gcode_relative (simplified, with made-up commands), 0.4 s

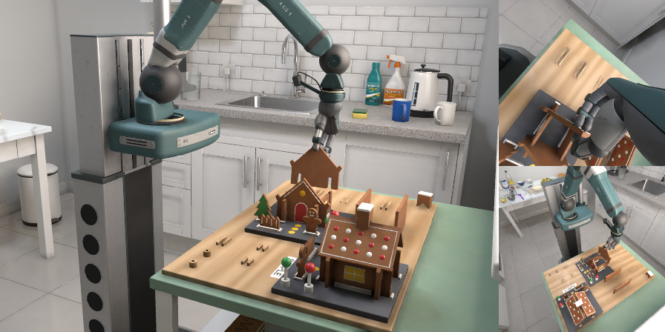R 480 78 170, -7 -60 -80, 8 79 -60, 2, tips 8 19 116, 19 35 106, 5 37 104. Base. Camera 886 -1111 489, -43 86 -28, 89 45 2

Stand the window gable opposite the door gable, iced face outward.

G91 G1 X0.3 Y-3.2 Z-25.5 A-0.1 B0.0 C0.5 S0.0
